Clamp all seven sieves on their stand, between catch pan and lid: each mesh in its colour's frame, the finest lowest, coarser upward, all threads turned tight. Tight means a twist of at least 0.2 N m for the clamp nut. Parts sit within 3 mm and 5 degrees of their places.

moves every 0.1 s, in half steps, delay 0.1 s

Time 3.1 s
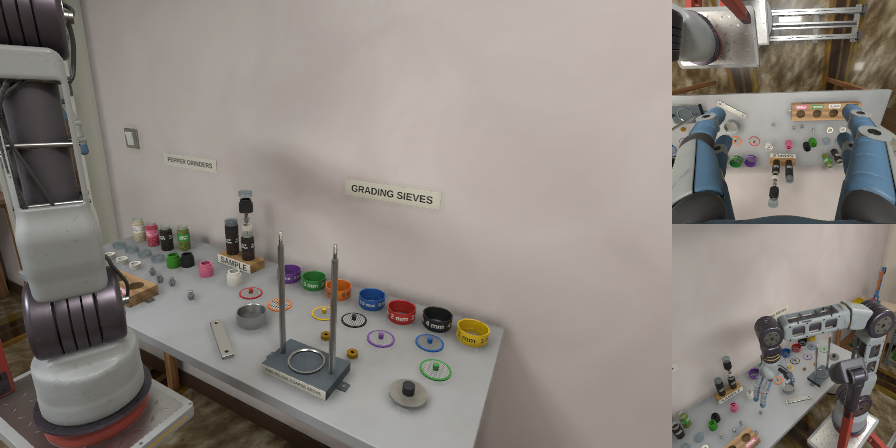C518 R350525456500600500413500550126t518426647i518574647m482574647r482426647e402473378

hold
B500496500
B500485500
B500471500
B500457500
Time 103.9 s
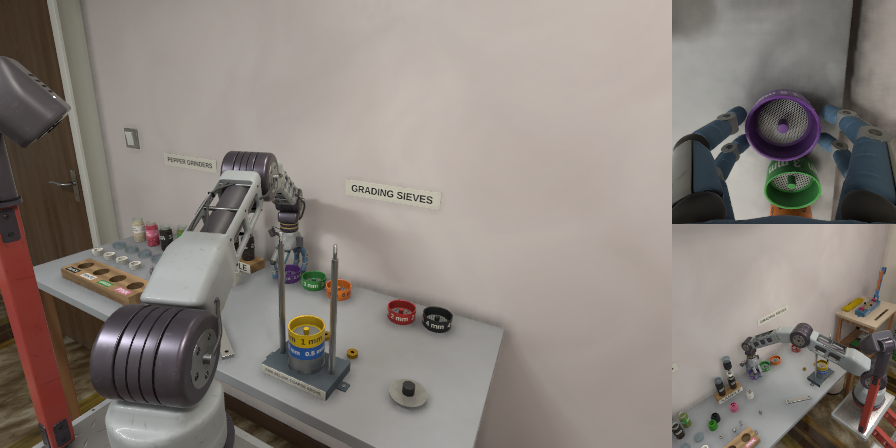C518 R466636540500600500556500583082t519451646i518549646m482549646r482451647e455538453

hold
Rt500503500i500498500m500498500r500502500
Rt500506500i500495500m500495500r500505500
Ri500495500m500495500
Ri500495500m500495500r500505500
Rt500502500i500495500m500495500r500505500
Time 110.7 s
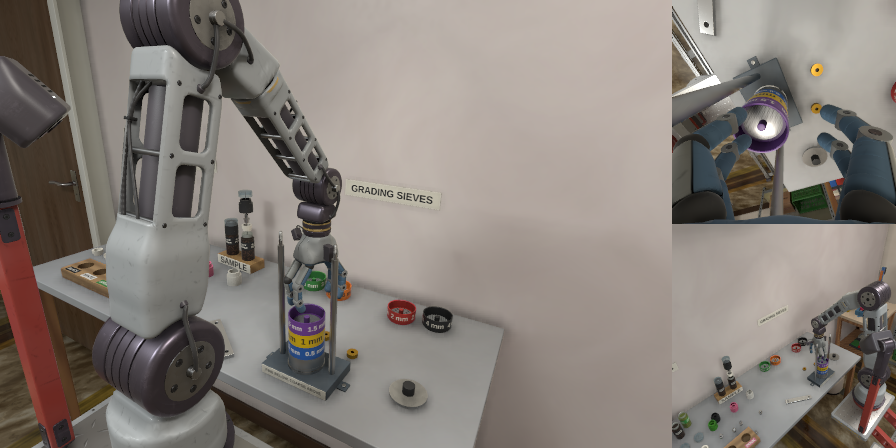C518 R494599436500600500576500565081t518451646i518549647m482549647r482451646e457475376

R565516588500482500500
R575526578500486500500
R580534569501490498500
R584538562501492498500
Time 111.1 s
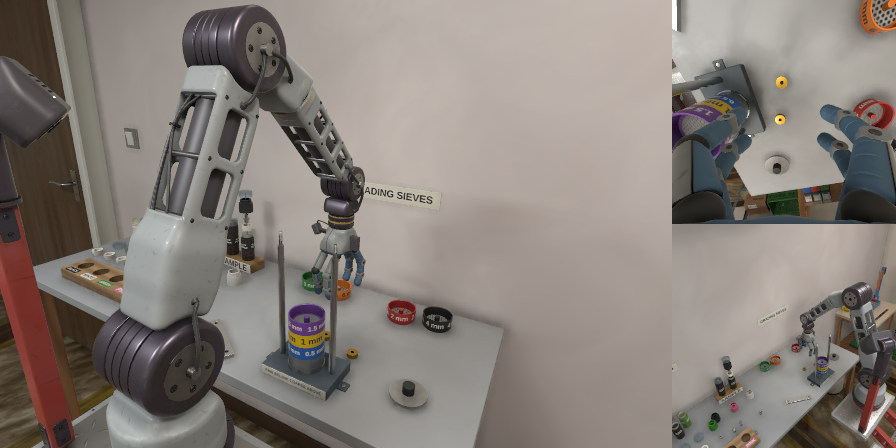C518 R508602455500600499566501575081t518451646i518549647m482549647r482451646e468482393

R583542560503492499500
R587544557503492499500
R587544557501492498500
R585544556500494500500
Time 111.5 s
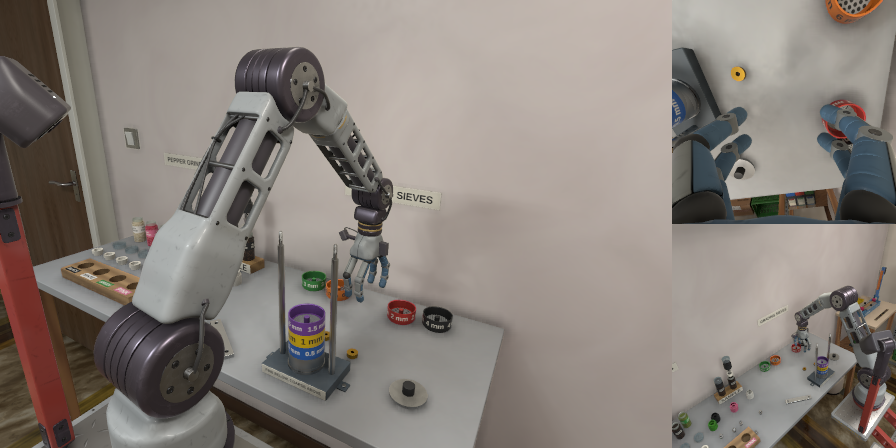C518 R526611467500600500562500579081t518451646i518549647m482549647r482451646e481493406

R584544555500494500500
R580544553501494498500
R572544548501494498500
R552538534
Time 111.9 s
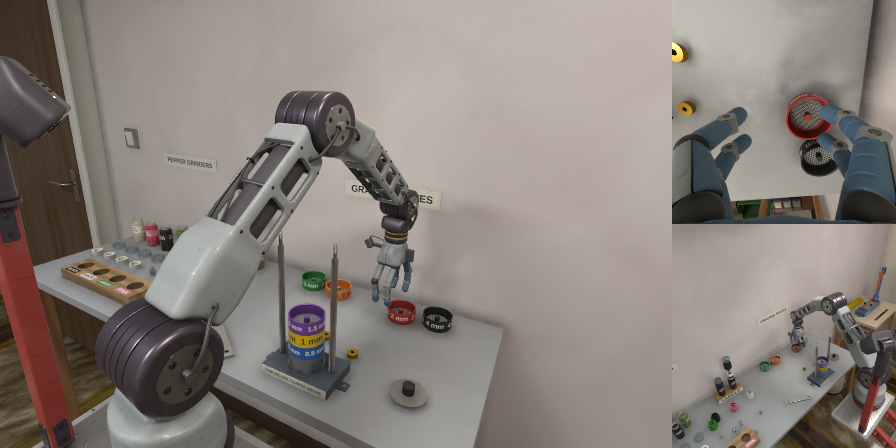C518 R544620479499600499558501582081t518451646i518549647m482549647r482451646e494508417

R530532520501498498500
R513516510
hold
hold
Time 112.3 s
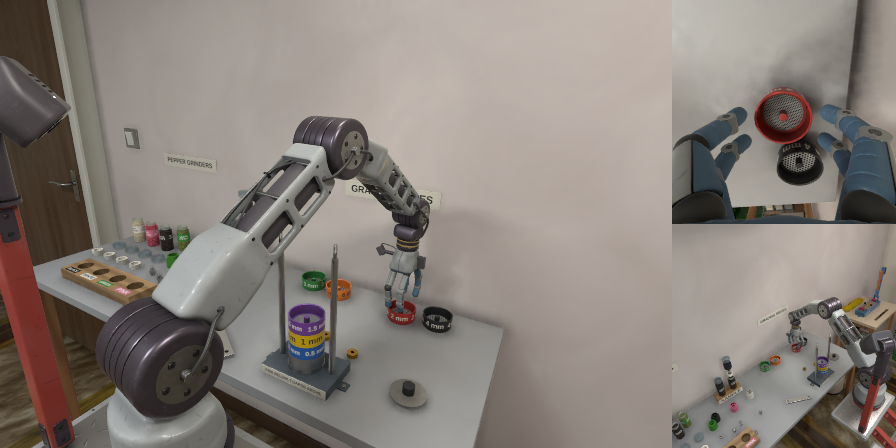C518 R552627484500600499556500583081t518451646i518549647m482549647r482451646e499517422

hold
hold
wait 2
R502514497
R503528495
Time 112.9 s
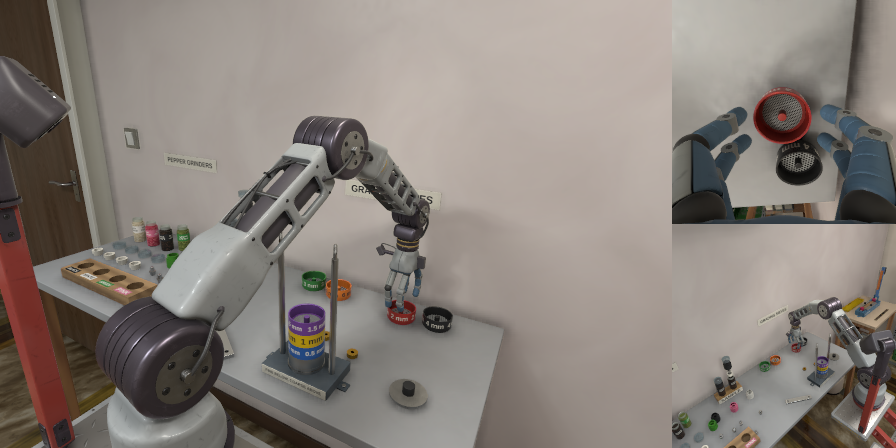C518 R552627485500600500556500583081t518451646i518549647m482549647r482451646e499517422

R503534495
R501530498
R500528500
R500524500
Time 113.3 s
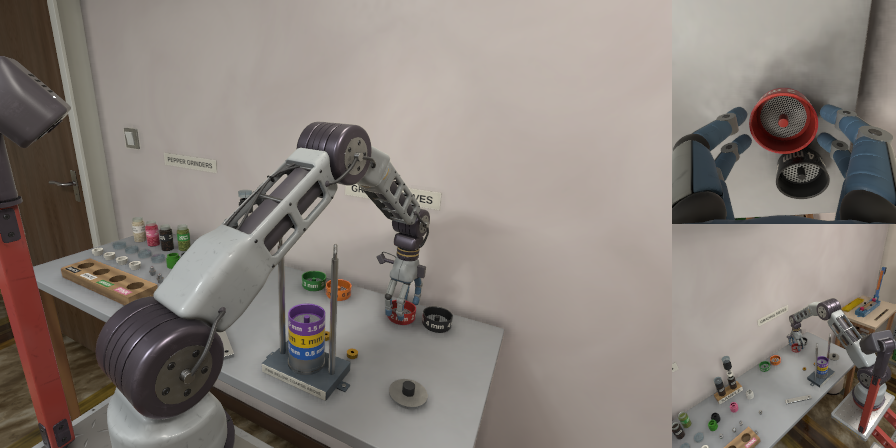C518 R552633484500600500556500583081t518451646i518549647m482549647r482451646e501519423

R500516500
hold
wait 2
Rt500504500i500496500m500496500r500504500
R500500500500498500500t500505500i500495500m500495500r500505500
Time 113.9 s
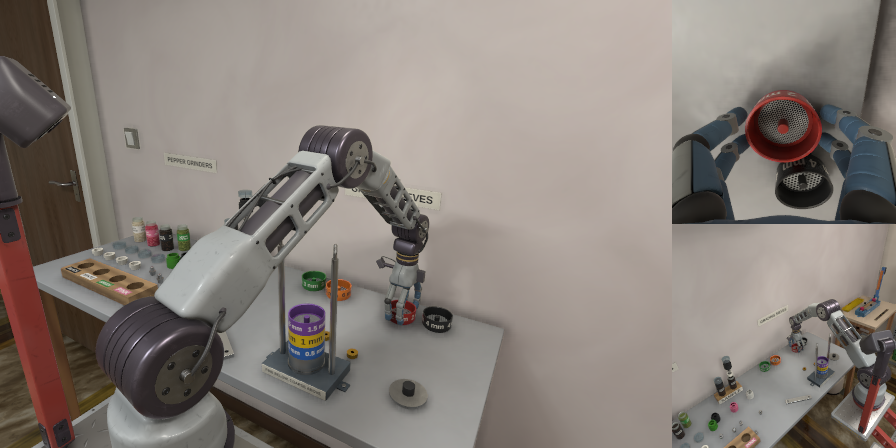C518 R552636484500600500556500583081t518451646i518549647m482549647r482451646e502521424

Ri500495500m500495500r500505500
Ri500495500m500495500r500505500
Rt500503500i500496500m500496500r500504500
R500496500t500501500i500498500m500499500r500501500
R500480500t500514499i500479497m500480497r500520497
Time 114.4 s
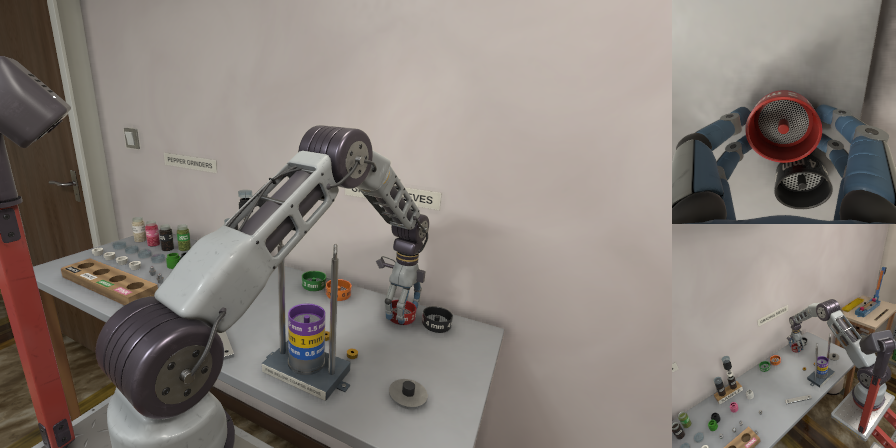C518 R552636484500600500555500583071t518456646i518543647m482543647r482457646e502521424

R500462500t500528495i500461490m500461490r500539490
R498448499500502500500t500534491i500453484m500455484r500546484
R491442495t500527494i500462489m500463489r500538489
R472438481500502500500t500520497i500471494m500472494r500528494
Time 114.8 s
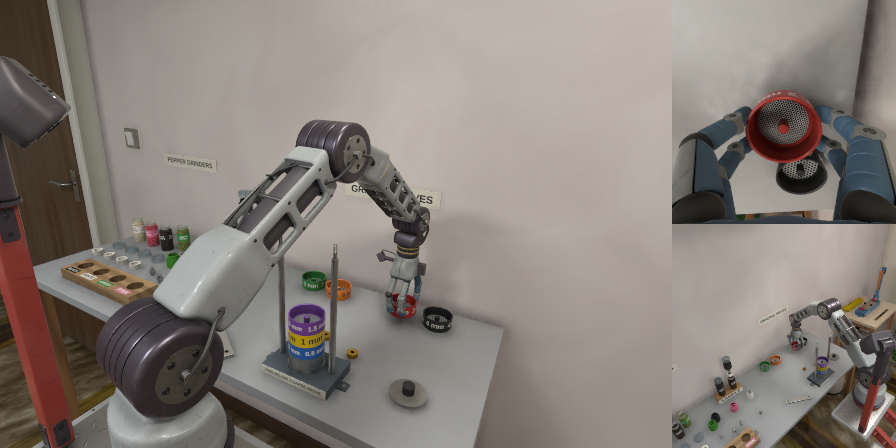C518 R552629484500600500556500583066t519459646i518541646m482539646r482460646e500518422

R451438469500504500500t500513498i500479497m500481497r500520497
R433442457500506500500t499509499i500485498m500487498r500514498
R421448450499506502500t499506500i500489499m500490499r500510499
R415448444499506502500t499506500i500490499m500492499r500509499
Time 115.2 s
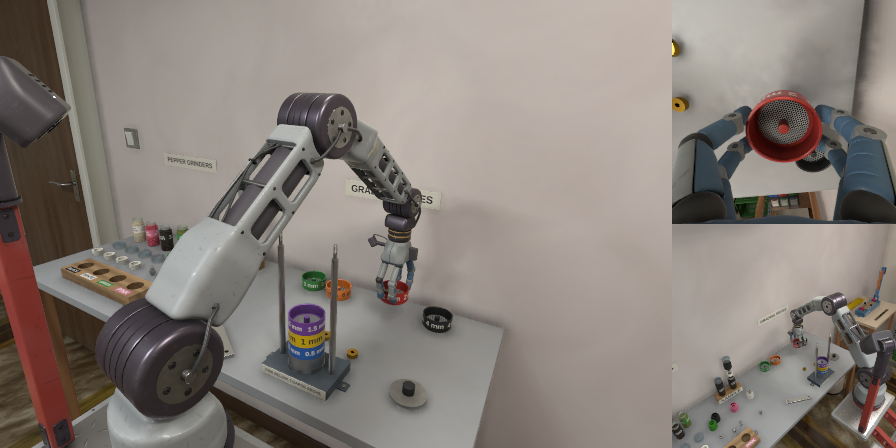C518 R543617478501600500558499581067t519458646i518541646m482540646r482460646e492505415

R415450444499508502500t500507499i500488499m500490499r500511499
R416450445499508502500t500511499i500484498m500485498r500516498
R415452447499506502500t500513498i500481497m500482497r500519497
R415452444500506500500m500483498
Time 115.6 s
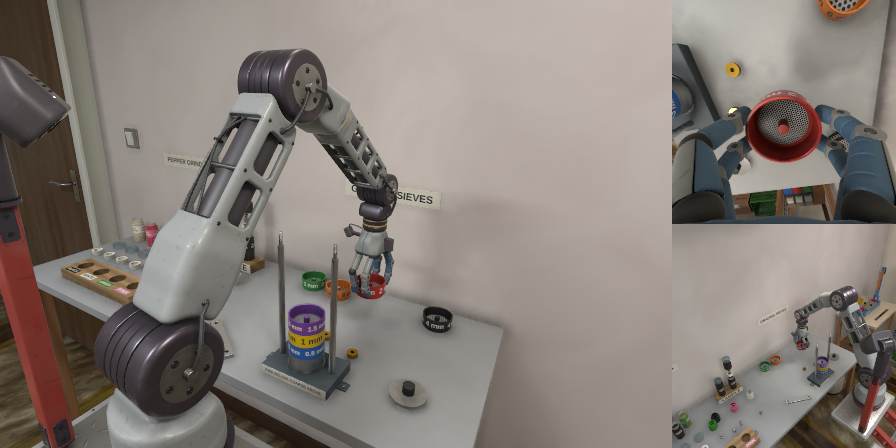C518 R525606466500600500562500578068t519458646i518541646m482540646r482459646e479490403

R416454442500508500500t499511499i500483498m500484498r500517498
R420460435499510502500t499510499i500484498m500486498r500515498
R424468428499512502500t499509500i500486499m500487499r500513499
R431478419499516502500m500488499
